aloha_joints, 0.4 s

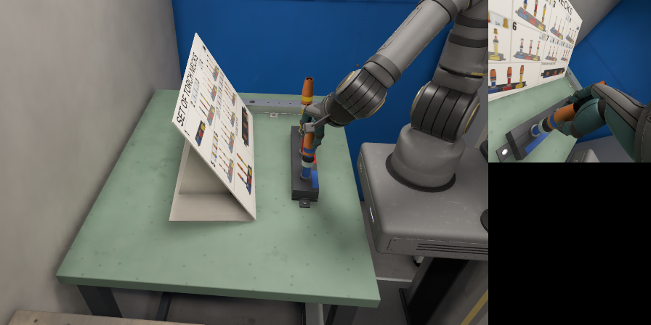R joints -54 -15 -21 142 -49 74 128, 314 13 150, 3 -9 -100, 34 -93 10, 21, tips 12 22 104, 20 56 105, 5 55 105. Torso joints 569. Base. Camera 399 670 627, 7 -76 -64, -100 -9 0
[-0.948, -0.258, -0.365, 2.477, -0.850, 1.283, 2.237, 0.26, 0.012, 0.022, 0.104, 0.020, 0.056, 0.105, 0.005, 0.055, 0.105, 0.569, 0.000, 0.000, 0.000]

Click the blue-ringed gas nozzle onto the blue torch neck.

[-0.942, -0.231, -0.370, 2.495, -0.852, 1.237, 2.259, 0.07, 0.014, 0.039, 0.099, 0.019, 0.048, 0.103, 0.005, 0.049, 0.103, 0.569, 0.000, 0.000, 0.000]
